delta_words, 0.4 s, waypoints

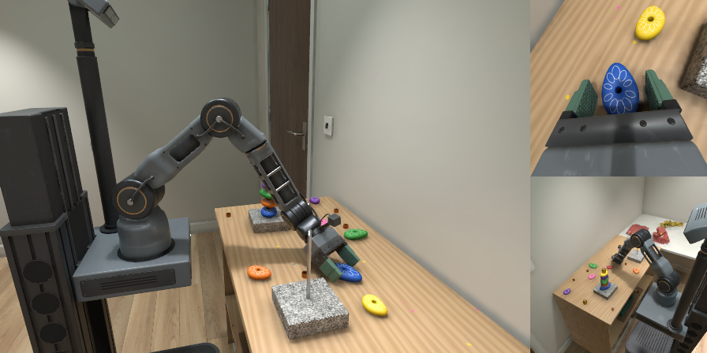R 197 468 729, 60 55 -57, -69 0 -72, 76. Base. Camera 1294, 0 29 96, 100 2 0

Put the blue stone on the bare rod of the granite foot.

R up 1 tipaway 0 close 30 B500500500
